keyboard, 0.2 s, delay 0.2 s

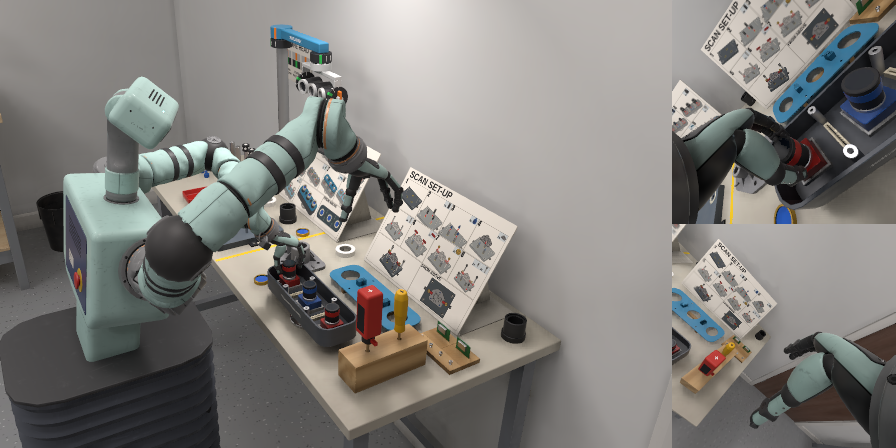R 62 482 995, 0 100 1, 87 0 50, 81, tips 13 -10 103, 18 89 104, 3 90 105. L -111 855 1423, 1 100 0, -84 1 -54, 43, tips 13 -11 104, 17 -67 106, 4 -67 105. Base. Camera 1746, 1 46 89, 100 -1 0

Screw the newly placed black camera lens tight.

L> x10 thumb 0 -2 0 index 0 3 0 middle 0 2 0
